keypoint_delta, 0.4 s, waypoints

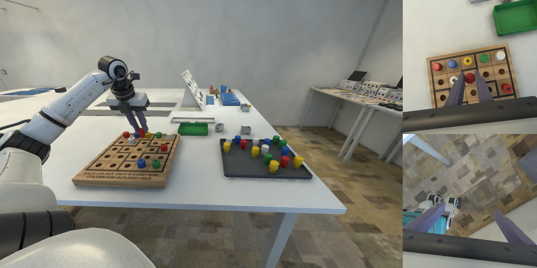R 422 101 -146, 0 100 0, 71 0 -70, 128. L -254 276 570, 3 94 34, 100 0 -7, 26. Base. Head 45 28. Camera 375, 0 46 89, 100 0 0

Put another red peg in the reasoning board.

L500516500491499501509499499 B500500500
